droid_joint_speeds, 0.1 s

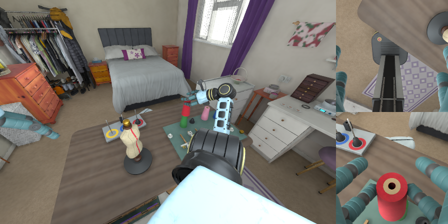R joints -10 26 86 111 73 -98 48, 286 -618 257, 86 -7 -50, -7 -100 0, 53, tips 19 -35 131, 19 34 131, -19 24 131, -19 -25 131. L joints 129 6 -100 70 -52 98 -26, 452 -15 404, 0 0 -100, 0 -100 0, 112, tips 19 66 131, 19 -66 131, -19 -66 131, -19 66 131. Torso joints 781. Base. Head -60 39. Camera 106 -66 623, 38 -67 -64, -87 -50 1

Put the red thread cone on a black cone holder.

[0.22, 0.27, -0.67, -0.15, 0.00, 0.13, 0.09, 0.52, 0.000, 0.000, 0.000, 0.000, 0.000, 0.000, 0.000, 0.000, 0.000, 0.000, 0.000, 0.000, 0.00, 0.00, 0.00, 0.00, 0.00, 0.00, 0.00, 0.00, 0.000, 0.000, 0.000, 0.000, 0.000, 0.000, 0.000, 0.000, 0.000, 0.000, 0.000, 0.000, 0.000, 0.000, 0.000, 0.00, 0.00, 0.00]
